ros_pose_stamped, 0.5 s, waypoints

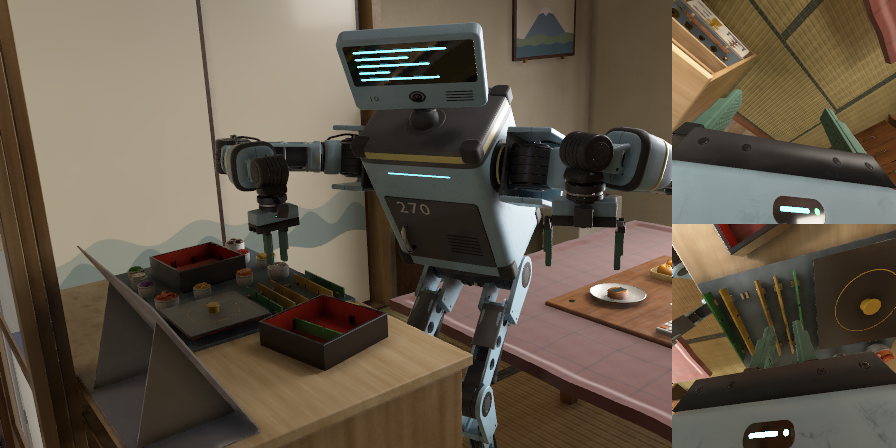R 463 -226 133, -1 0 -100, 94 -34 -1, 26. L 355 446 188, 0 0 -100, -25 97 0, 110. Base. Camera 1585 785 613, -78 -57 -26, -58 81 -6
right_pose: {position: {x: 0.4629, y: -0.2255, z: 0.1331}, orientation: {x: -0.819, y: -0.574, z: 0.004, w: 0.000}}
right_gripper: {position: 0.0258}
left_pose: {position: {x: 0.3546, y: 0.4455, z: 0.1881}, orientation: {x: -0.125, y: 0.992, z: 0.002, w: 0.002}}
left_gripper: {position: 0.1100}
base: {forward: 0.0000, left: 0.0000, turn_left: 0.000}

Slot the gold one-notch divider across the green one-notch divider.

right_pose: {position: {x: 0.4424, y: -0.2696, z: 0.0504}, orientation: {x: -0.818, y: -0.575, z: 0.004, w: 0.000}}
left_pose: {position: {x: 0.3548, y: 0.4457, z: 0.1882}, orientation: {x: -0.125, y: 0.992, z: 0.002, w: 0.002}}
base: {forward: -0.0002, left: -0.0001, turn_left: 0.000}
